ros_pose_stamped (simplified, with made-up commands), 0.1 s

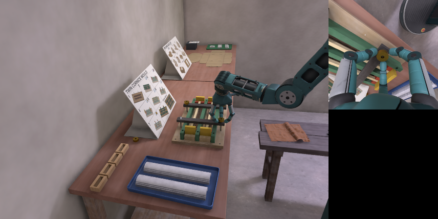R 459 262 91, -1 -1 -100, -95 30 1, 34, tips 0 -25 152, 22 12 151, -22 13 152. Base. Camera -500 626 701, 88 -8 -47, -13 -99 -8
pose: {position: {x: 0.4585, y: 0.2617, z: 0.0906}, orientation: {x: 0.592, y: -0.806, z: 0.000, w: 0.005}}
gripper: {position: 0.0337}
thumb: {thumb_x: 0.0000, thumb_y: -0.0250, thumb_z: 0.1516}
index: {index_x: 0.0216, index_y: 0.0125, index_z: 0.1514}
middle: {middle_x: -0.0220, middle_y: 0.0127, middle_z: 0.1516}
base: {forward: 0.0000, left: 0.0000, turn_left: 0.000}

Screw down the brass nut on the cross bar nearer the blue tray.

pose: {position: {x: 0.4585, y: 0.2608, z: 0.0905}, orientation: {x: 0.749, y: -0.662, z: -0.002, w: 0.002}}
gripper: {position: 0.0380}
thumb: {thumb_x: 0.0000, thumb_y: -0.0274, thumb_z: 0.1526}
index: {index_x: 0.0238, index_y: 0.0140, index_z: 0.1520}
middle: {middle_x: -0.0240, middle_y: 0.0137, middle_z: 0.1526}
